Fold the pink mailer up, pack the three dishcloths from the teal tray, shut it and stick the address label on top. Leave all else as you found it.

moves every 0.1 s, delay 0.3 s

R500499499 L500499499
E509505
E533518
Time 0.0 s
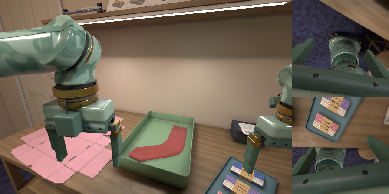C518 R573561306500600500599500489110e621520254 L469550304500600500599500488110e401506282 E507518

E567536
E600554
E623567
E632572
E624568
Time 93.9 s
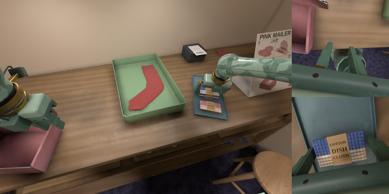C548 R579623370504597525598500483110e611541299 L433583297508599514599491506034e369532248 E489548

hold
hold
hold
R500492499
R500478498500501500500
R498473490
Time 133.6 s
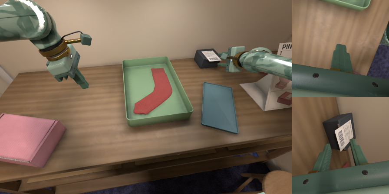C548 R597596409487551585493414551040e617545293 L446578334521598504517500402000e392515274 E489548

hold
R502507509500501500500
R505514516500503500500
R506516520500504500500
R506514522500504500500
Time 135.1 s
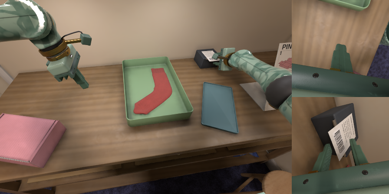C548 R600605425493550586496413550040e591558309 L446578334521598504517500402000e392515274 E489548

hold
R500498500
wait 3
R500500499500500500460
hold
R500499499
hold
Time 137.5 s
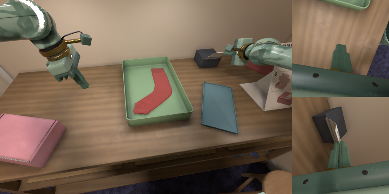C548 R600584407494550586496413550000e620540290 L446578334521598504517500402000e392515274 E489548

R499486486
hold
hold
hold
hold
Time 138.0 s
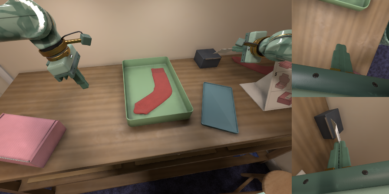C548 R600573395493550586496413550000e627536280 L446578334521598504517500402000e392515275 E489548

B499504499
B498510498
B497517497
B495524496
B494531495
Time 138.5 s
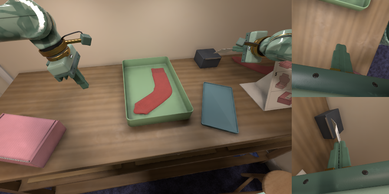C548 R600573395493550586496413550000e627536280 L446578334520598504517500402000e391515274 E489548

B493537494
B492542492
B491547492
B491551491
B490555490
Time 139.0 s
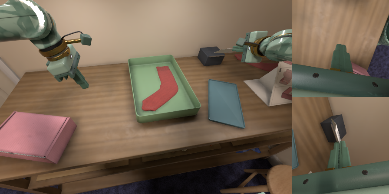C548 R600573395493550586496413550000e627536280 L446578334520598504517500402000e391515274 E489548

B489558490
B489560490
B489561489
B488562489
B488562489
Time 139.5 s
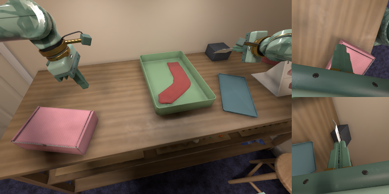C548 R600573395493550586496413550000e627536280 L446578334521598504517500402000e391515274 E489548

B489561490
B489558490
B490554490
B490551491
B491546492
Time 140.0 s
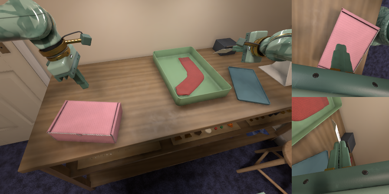C548 R600573395493550586496413550000e628536280 L446578334521598504517500402000e392515275 E489548

B492542493
B493536494
B494530495
B496523496
B497517497
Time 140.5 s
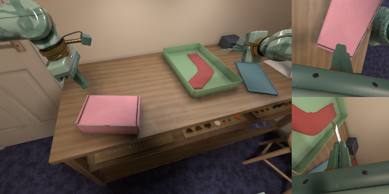C548 R600573395493550586496413550000e628536280 L446578334521598504517500402000e392515275 E489548

B498510498
hold
hold
hold
hold
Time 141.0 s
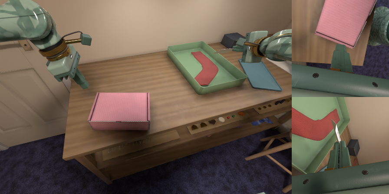C548 R600573395493550586496413550000e628536280 L446578334521598504517500402000e392515274 E489548

hold
R477495487500501500500 L516515512500505500500
R455491475500502500500 L532531525500510500500
R447490471500503500500 L539539531500512500500
R446490470 L537536529501511500500
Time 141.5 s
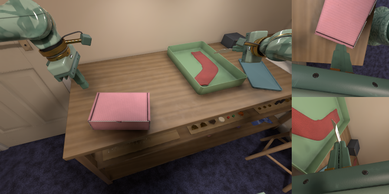C548 R600573395493550586496413550000e628536280 L446578334521598504517500402000e392515274 E489548

R444492469500502500500 L524522517501507500500
R444496469500503500500
R444499469500503500500e485500524
R444504469500502500500e479502529
R445507471500502500500e472505534 L501500501
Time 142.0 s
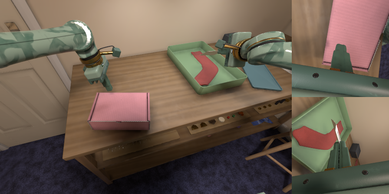C548 R573569380497550586498413550000e626537281 L462594347521598499500499400000e410528288 E489548

R445510470500503500500e465507538
R444509469
R445509469500502500500 L499499499
R445510469500503500500
R445510469500503499500e437511534
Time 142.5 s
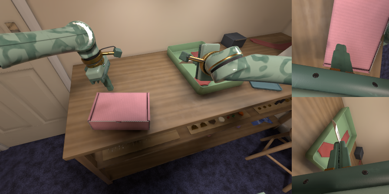C548 R544571364501550587501413550000e614539297 L462595347521598500500500400000e410528289 E489548

R445509469500502499500
R445508470500502500500e431506521
R444508470e424483517
R445508471500502500500e419457511
R445509474500503500500e416450500
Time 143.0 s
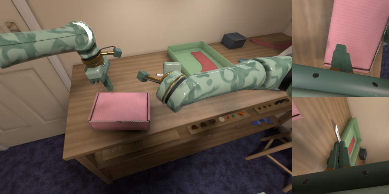C548 R516576347504550587502413550000e584545315 L462594347521598500500500400000e410528288 E489548

R444511479e420461488
R441513486499501501500
R445514493
R466511497
R487504498
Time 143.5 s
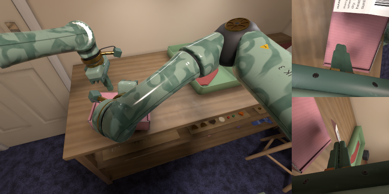C548 R486582333508549587504413549000e541528317 L462594347521598500500500400000e411528289 E489548

hold
hold
hold
hold
hold
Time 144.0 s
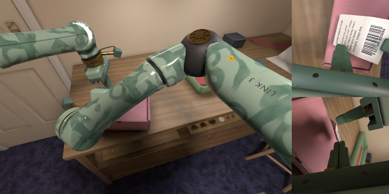C548 R470586331508550586505413550000e527532312 L462594347521598500500500400000e410528289 E489548

R500501500
hold
hold
hold
R502509498 L508502500
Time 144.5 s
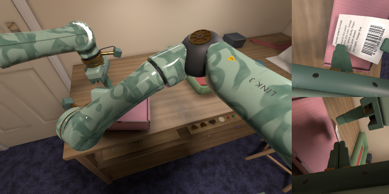C548 R470586331508550586505414550000e527533312 L462594347521598500500500400000e410528289 E489548

R503519497501500500500 L516505500
R503523496 L519507501
R501523494 L518507501e514501505
R499520493 L516509500
R499516493 L512512500
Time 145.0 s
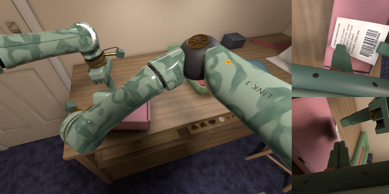C548 R471591331508550586505413550000e527535312 L466596348521598500500500400000e413529290 E489548

R500512495 L507516500
R500509496 L503517500
R500505497 L500511499
hold
hold
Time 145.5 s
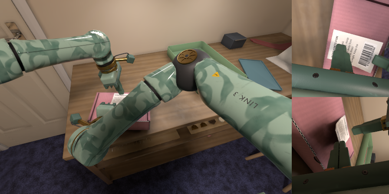C548 R471601328508550586505413549000e524542311 L473602348521598500500500400000e419532292 E489548

hold
hold
hold
hold
hold
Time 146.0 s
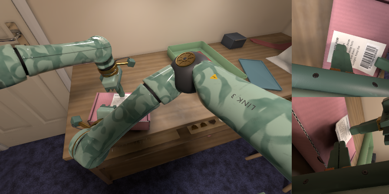C548 R471602327508550586505413549000e524543310 L473605348521598500500500400000e419534292 E489548

hold
L500502500
L500506500
L501507500
L501505499
L500502499
L500502499
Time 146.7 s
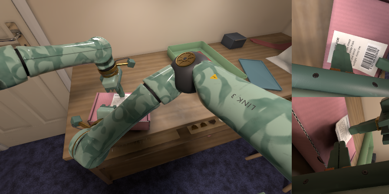C548 R471602327508550586505413549000e524543310 L473606348521598500500500400000e419534292 E489548

L500502500
L500503500
hold
hold
R500499499500500500512
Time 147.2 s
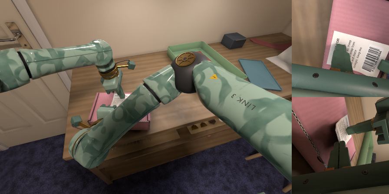C548 R471602327508550586505413549000e524543310 L473608348521598500500500400000e419536292 E489548

hold
hold
hold
R507499496496497500500
R519496489489493501500
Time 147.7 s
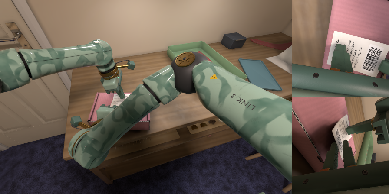C548 R471602327508550586504413549012e524543310 L473608348521598500500500400000e419536292 E489548

R531493488487492501500
R538492493490496501500e545490515
R540492502493499500500e546492512 L501499499
R540491512e547493509 L501492497
R539491517498500499500 L500488491
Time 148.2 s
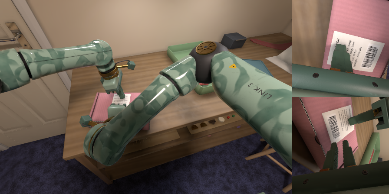C548 R480600323500561579500421561012e534539315 L473608348521598500500500400000e419536292 E489548

R538491518498501500500 L499491481
R537490519 L500501479
R537490519499500500500 L500511487
R530493515 L500514494
R515497507 L500508498
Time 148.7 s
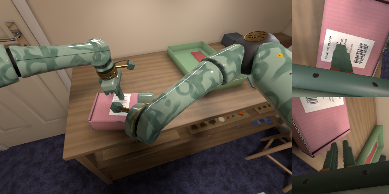C548 R501595330500566575500425566012e560536319 L473605343521598500500500400000e415533291 E489548

L500499498
L500492496
L500488491
L500491482
L500500481
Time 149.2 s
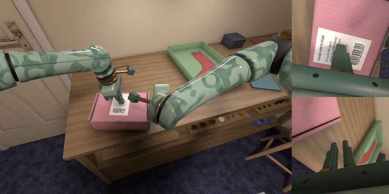C548 R510593335500566575500425566012e576535318 L473608340521598500500500400000e414534290 E489548

L500511488
L500514495e501504501
L500508499
L500499499
L500491497
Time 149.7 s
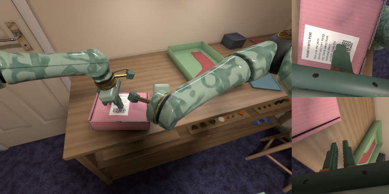C548 R510593335500566575500425566012e576534318 L473608334521598500500500400000e409532288 E489548

L500487491
L499490481
L499501480
L500512488
L501515495
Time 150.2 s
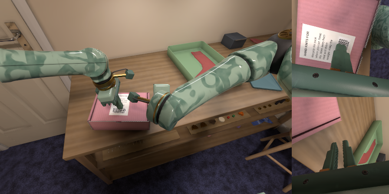C548 R510593335500566575500425566012e575534318 L473605331521598500500500400000e408529288 E489548

L501508498
L500498499
L500489499
L500484500
L500490499
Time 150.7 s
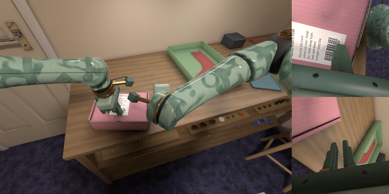C548 R510593335500566575500425566012e575534318 L473608327521598501500501400000e406530287 E489548

hold
hold
hold
R519482501496507507540 L488479503501497500540
R537465502492514513540 L473460506501494500540
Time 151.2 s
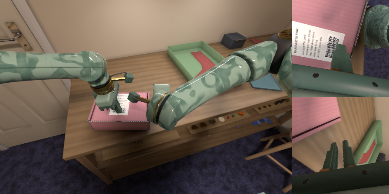C548 R510593335500566575500425566012e575534318 L473604326521598500500500400000e405528286 E489548

R544457501491517516540 L460459508503490500540
R541460501491516516535 L450469509504487499540e467481473
R525474501494510510500 L444475510505485498540
L443476511505485499500
R501499500500501500500 L444477511505485499500
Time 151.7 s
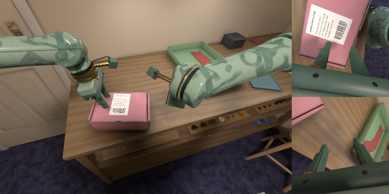C548 R525579337501574567526435571069e592527312 L460591329521598506511504401055e397521281 E489548

L448478510504486499500
L468486505503491499500
L489495501501497500500
hold
hold
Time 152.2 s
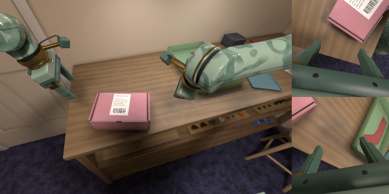C548 R529576337500576564534439572080e601525307 L431579335520596520537511408080e382517265 E489548

hold
hold
hold
hold
L500499500
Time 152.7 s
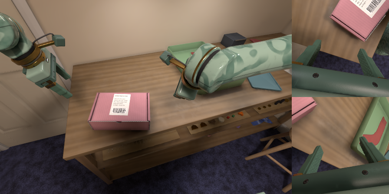C548 R529576337500576564534439572080e601525307 L430579335520596520538512408080e380517263 E489548

hold
hold
hold
hold
hold
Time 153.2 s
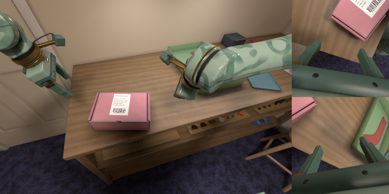C548 R529576337500576564534439572080e601525307 L430579335520596520538512408080e380517263 E489548

done
